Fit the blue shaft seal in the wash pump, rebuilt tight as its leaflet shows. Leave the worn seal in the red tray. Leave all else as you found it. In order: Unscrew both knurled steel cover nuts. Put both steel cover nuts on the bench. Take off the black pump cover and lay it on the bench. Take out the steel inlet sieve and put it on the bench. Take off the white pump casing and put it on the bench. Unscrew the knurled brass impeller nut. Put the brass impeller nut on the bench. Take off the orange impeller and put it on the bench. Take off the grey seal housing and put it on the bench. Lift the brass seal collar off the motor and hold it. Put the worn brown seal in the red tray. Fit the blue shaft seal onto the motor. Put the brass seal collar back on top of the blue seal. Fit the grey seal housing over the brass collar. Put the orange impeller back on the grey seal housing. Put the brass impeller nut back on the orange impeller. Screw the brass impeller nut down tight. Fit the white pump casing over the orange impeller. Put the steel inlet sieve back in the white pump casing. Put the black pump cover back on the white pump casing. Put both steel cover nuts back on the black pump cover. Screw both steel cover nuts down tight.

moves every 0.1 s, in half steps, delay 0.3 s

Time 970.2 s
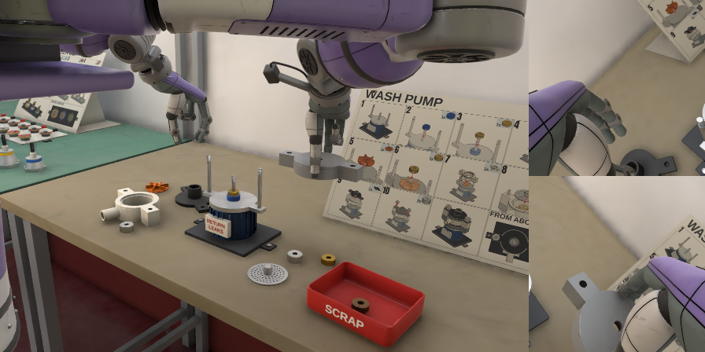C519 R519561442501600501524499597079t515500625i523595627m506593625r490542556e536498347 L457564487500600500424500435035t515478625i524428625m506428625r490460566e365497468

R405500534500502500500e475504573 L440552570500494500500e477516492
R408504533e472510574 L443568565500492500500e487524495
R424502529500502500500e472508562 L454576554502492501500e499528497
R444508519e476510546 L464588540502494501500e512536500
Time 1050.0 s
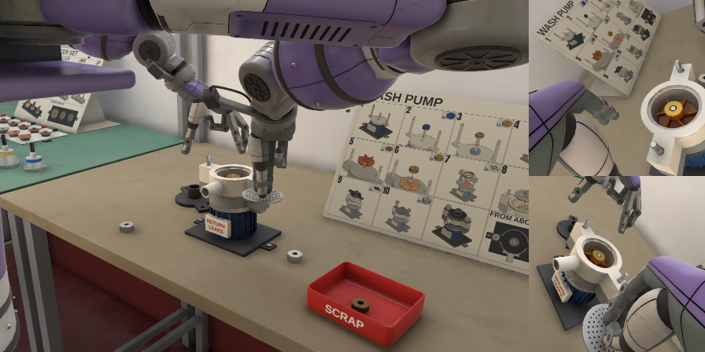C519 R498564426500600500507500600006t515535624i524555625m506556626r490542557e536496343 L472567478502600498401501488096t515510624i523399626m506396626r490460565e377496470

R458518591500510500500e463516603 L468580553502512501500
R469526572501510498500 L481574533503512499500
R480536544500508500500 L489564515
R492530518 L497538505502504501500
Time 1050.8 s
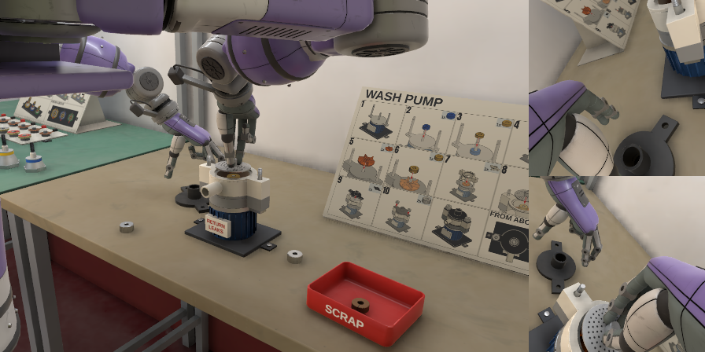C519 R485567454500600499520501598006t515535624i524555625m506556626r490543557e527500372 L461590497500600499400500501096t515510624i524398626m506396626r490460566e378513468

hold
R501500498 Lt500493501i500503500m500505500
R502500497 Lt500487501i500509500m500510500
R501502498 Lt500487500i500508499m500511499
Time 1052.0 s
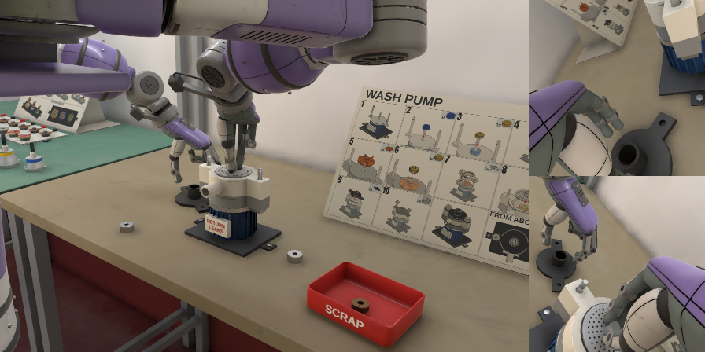C519 R486569454500600500520500598006t515535624i524555625m506556626r490543557e527501372 L461592497499600500400499500053t515487625i524420626m506419625r490460566e378513468

L500510500t500494499i500504499m500504499r500500498
L500512500t500499500i500501500m500501500r500500501
L500510500m500499500r500500501
Rt499508498i499497499r500500499 L500510500
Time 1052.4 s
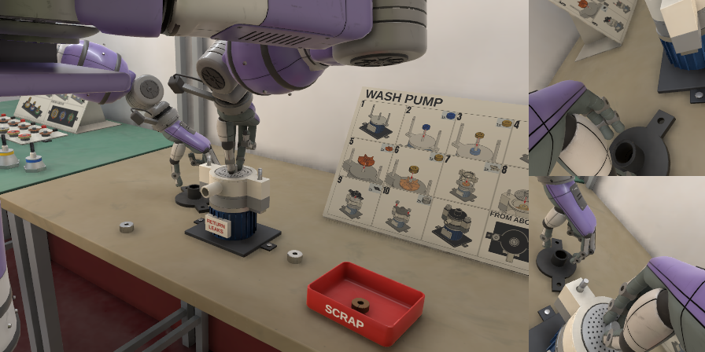C519 R486569454500600500520500598006t515535624i524555625m506556626r490543557e527502372 L461594496499600500400499499046t515484625i524423625m506423625r490460565e378515467

L500510500i500499500m500499500
L500510500
L500510500
L500510500
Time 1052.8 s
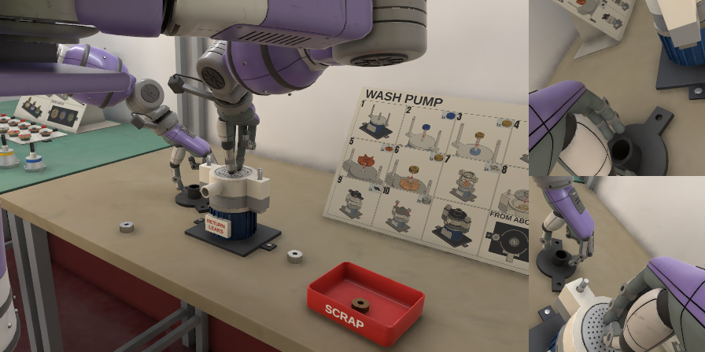C519 R486569453500600500520500598006t515535625i524555625m506556626r490543556e527502372 L461596497499600500400499499047t515484625i524423626m506422625r490460566e379516467

L500510500
L500508500
hold
hold
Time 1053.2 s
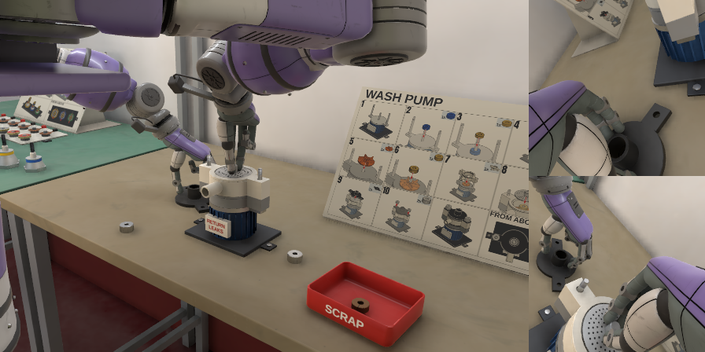C519 R486569453500600500520500598006t515535625i524555625m506556626r490543556e527502372 L461598497499600500400499499047t515484625i524422626m506422625r490460566e380517467

L500500500
hold
Rt500504499i500499500m500497499 Lt500494500i500505500m500505500
Rt500501500i500499500m500499500
Rt500499500i500501500m500501500 Lt500494500i500506500m500505500
Rt500498500i500502500m500502500 Lt500495500i500506500m500505500
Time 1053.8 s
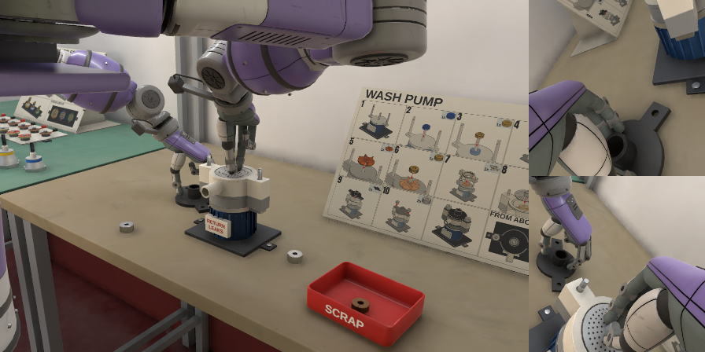C519 R486569454500600500520500598006t515535625i524556626m507557626r490543556e527502372 L461599497499600500400499499045t515483625i524423626m506423625r490460566e380518466

Rt500498500i500503500m500503500 Lt500495500i500506500m500505500
Rt500497500i500503500m500503500 Lt500495500i500506500m500505500
Rt500493499i500509499m500509499r500499504 Lt500495500i500506500m500505500
R500502500t500488500i500513500m500513499r500499505 Lt500499499i500500499m500505500
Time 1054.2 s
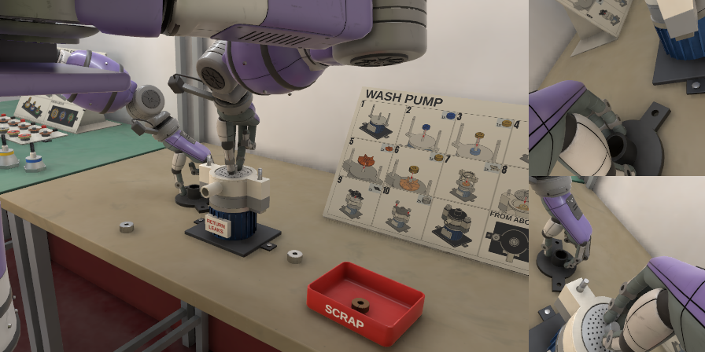C519 R486569454500600500520500598011t515532625i524558626m507559626r490543556e527502372 L461599497499600500400499499030t515475625i524431626m506430625r490460566e380518466

Rt500491500i500512500r500499505 Lt500495498i499503499m500501499
Rr500499505 Lt500490498i499505499m500502499r500500498
Rr500499505 Lt501489498r500500497
Lm500503499r500500497
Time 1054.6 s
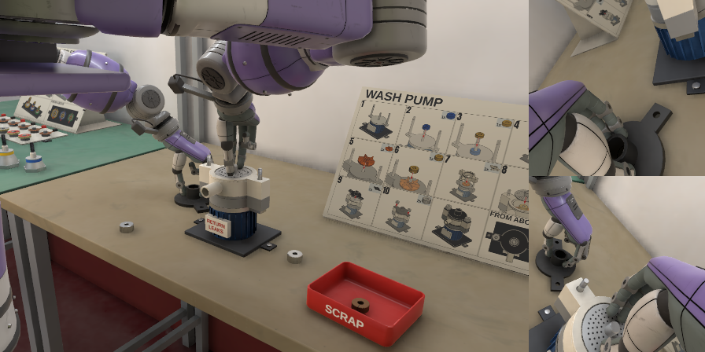C519 R486569453500600500520500598034t515522625i524570625m507571625r490541561e527502372 L461599497499600500400499499027t515475625i524433625m506434626r490460566e380518466

Lr500500497
Lr500500497
R500490500 L500492500500498500500r500500497
R500474500 L500474500500496500500t501490498r500500497
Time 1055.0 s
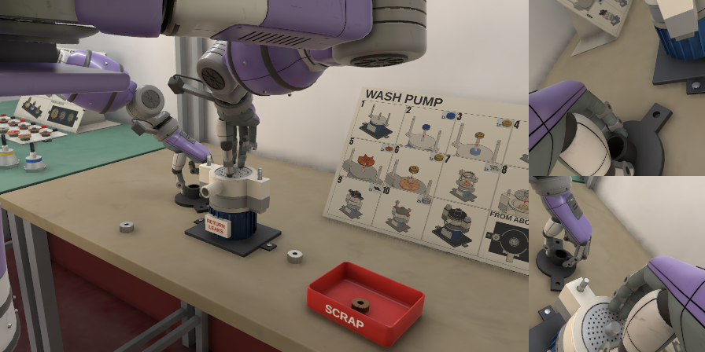C519 R486569453500600500520500598037t514521625i524573625m507573625r490540566e527502372 L461599497500600500400500499026t515474625i524433626m506433625r490460562e380518466

R507462492 L501448498500492500500i499506498m500504498r500499497e484456512
R520462481 L503422495500488500500e478436515
R539468467e523472455 L507402488500482500500t501489497r500499498e474424513
R560480451e528476433 L513396477500480500500t501488497i499507499m500505499r500499499e479422509
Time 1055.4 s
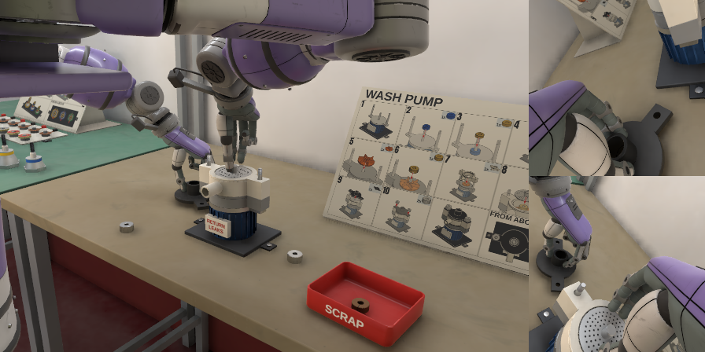C519 R486565453500600500520500598037t514521625i524573625m507573625r490540566e528499371 L461594496500600500400500496025t515473625i524433626m506433625r490459558e378514468

R572492441 L521398466498480499500e488424505
R576504437 L526406453497478501500i499507498r499499499e496434503
R573524440 L537416438499478502500t502488497e507444499
R564548447 L545430424500478500500e522456501
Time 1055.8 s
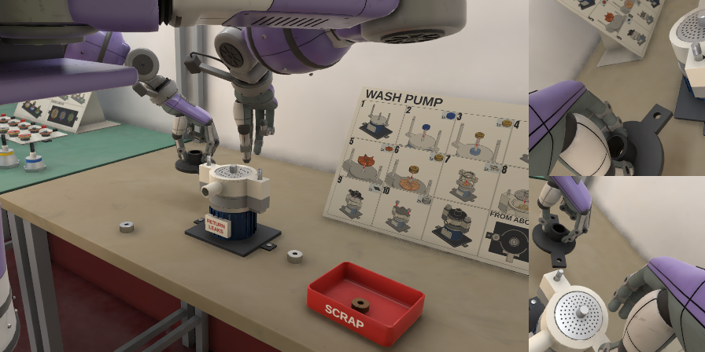C519 R497560444500600500520500598037t515521625i524573625m507573625r490540566e533495358 L463573492500600500402500483025t515473624i524433626m506433625r490458557e373497470

R548570458 L551452414498478499500e537468500
R535588469 L552472407497478501500
R524590481 L557482406500478500500
R514596487 L555500405500480500500
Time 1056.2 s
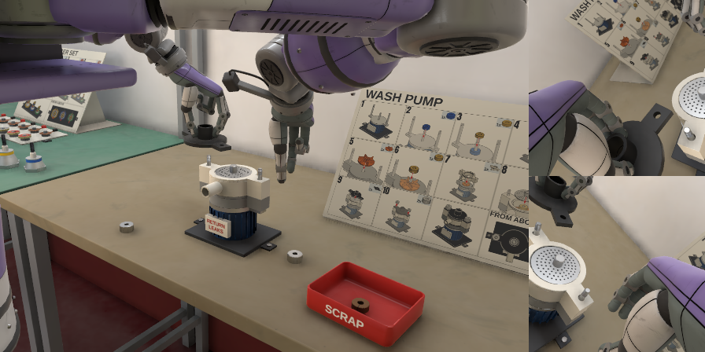C519 R511571432500600500520500598037t514521625i524573625m507573625r490540566e536498343 L473558475500600500406500465025t515473624i524434625m506433625r489457556e377488470

R508582493 L548508419498482499500
R504558497 L534514443498486499500e557508493
R500534500 L519516467500492500500
R499514502
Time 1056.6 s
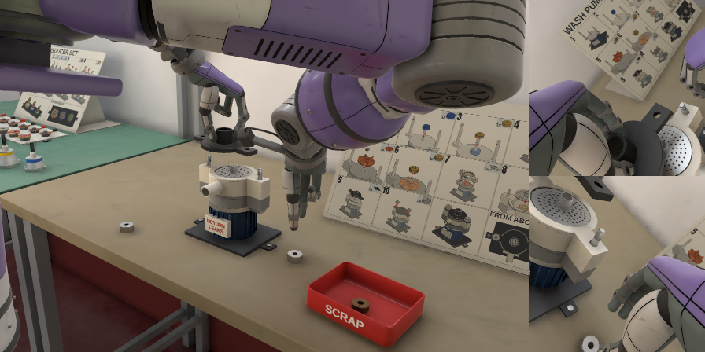C519 R514588430500600500520500598037t514521625i524573625m507573625r490540566e535508342 L483557458500600500411500454025t515473624i524434625m506433625r489457556e391488469

hold
hold
L500500500
R499504497 L500500500500496500500
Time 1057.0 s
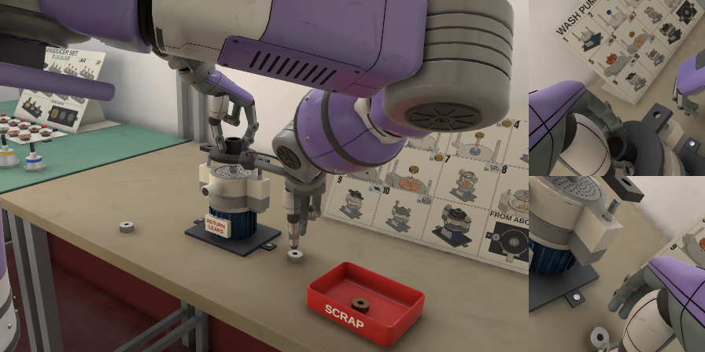C519 R514592430500600500520500598037t514521625i524573625m507573625r490540566e535510343 L486559454500600500413500451025t515473624i524434625m506433625r489457556e396489468

R498508499 L501502498500492500500
R498510499 L501502498500492500500
R500510500 L501502498
R500510500 L500504500
